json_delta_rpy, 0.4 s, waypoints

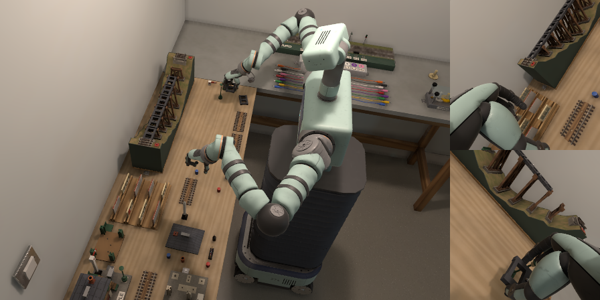R 398 -334 99, 0 -1 -100, 100 0 0, 22, tips 13 15 105, 13 62 105, 5 37 53. L 428 261 232, 0 0 -100, -97 26 0, 39, tips 13 -4 104, 13 -74 105, 5 -36 62. Base. Camera 248 1134 1394, 6 -64 -76, -98 -18 7

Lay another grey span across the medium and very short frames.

{"right": {"position": {"x": 70.1, "y": 14.9, "z": 88.4}, "rotation": {"roll": 0.0, "pitch": 0.0, "yaw": -0.5}, "grip": 0.09, "thumb": {"thumb_x": 1.0, "thumb_y": 17.5, "thumb_z": -3.2}, "index": {"index_x": 1.9, "index_y": -16.9, "index_z": -4.0}, "middle": {"middle_x": 0.0, "middle_y": 0.3, "middle_z": -0.1}}, "left": {"position": {"x": -0.1, "y": 0.3, "z": 0.0}, "rotation": {"roll": -0.1, "pitch": 0.0, "yaw": 0.0}, "thumb": {"thumb_x": 0.0, "thumb_y": 0.4, "thumb_z": 0.0}, "index": {"index_x": 0.0, "index_y": -0.2, "index_z": 0.0}, "middle": {"middle_x": 0.0, "middle_y": 0.0, "middle_z": 0.1}}, "base": {"forward": -0.1, "left": 0.1, "turn_left": 0.0}}
